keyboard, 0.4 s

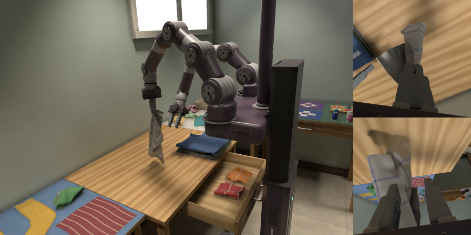R -54 486 1296, -32 72 -62, 89 0 -47, 37. L -150 361 1202, 0 100 1, -96 0 -29, 2. Base. Camera 1485, -2 32 95, 100 7 0

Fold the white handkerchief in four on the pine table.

L> z2
